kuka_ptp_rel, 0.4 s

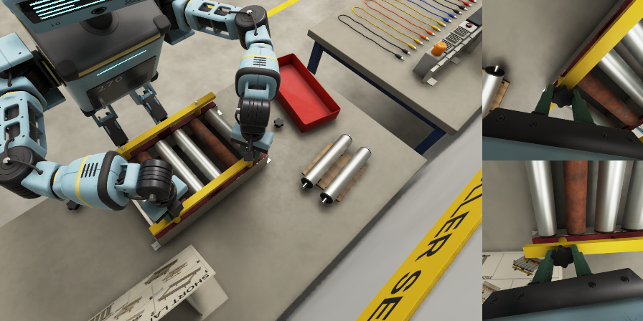R joints 124 24 -86 72 92 -96 40, 614 -151 947, 0 0 -100, -15 99 0, 33. L joints 134 20 -103 69 -76 87 -16, 617 136 946, 0 1 -100, -90 -44 0, 33. Torso joints 363. Base. Camera 920 -201 1716, -35 34 -87, 66 75 3

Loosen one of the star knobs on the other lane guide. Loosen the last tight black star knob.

R: PTP_REL {A1 -0.06, A2 0.03, A3 0.30, A4 0.16, A5 -0.10, A6 -0.22, A7 -48.98}
R: GRIP(23.5)
L: PTP_REL {A1 1.16, A2 -0.11, A3 -1.90, A4 0.04, A5 1.75, A6 -1.02, A7 42.27}
L: GRIP(23.5)
